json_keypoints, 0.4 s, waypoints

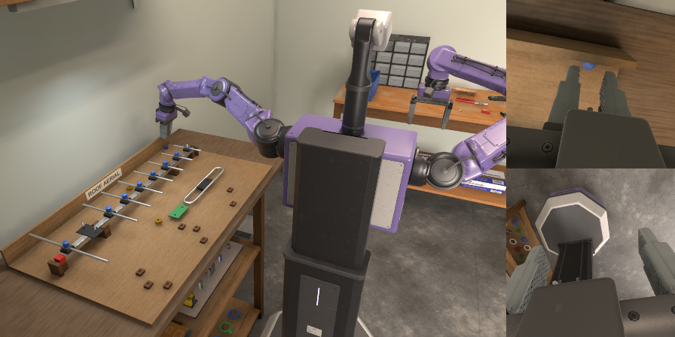R 381 -189 300, 0 0 -100, 0 -100 0, 94. L 320 842 86, 0 21 -98, 100 0 0, 24. Base. Camera -956 -151 859, 78 35 -52, 40 -91 -1
{"right": {"points": [380.5, -188.8, 420.3, 380.5, -131.6, 300.4, 380.7, -245.6, 300.2]}, "left": {"points": [320.5, 817.1, 203.6, 342.2, 842.0, 86.1, 298.3, 841.7, 86.2]}, "base": [0.0, 0.0, 0.000]}

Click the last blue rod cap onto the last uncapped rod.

{"right": {"points": [380.5, -188.7, 420.3, 380.5, -131.5, 300.4, 380.7, -245.5, 300.2]}, "left": {"points": [319.3, 817.9, 145.1, 341.3, 842.9, 27.7, 297.4, 842.6, 27.7]}}
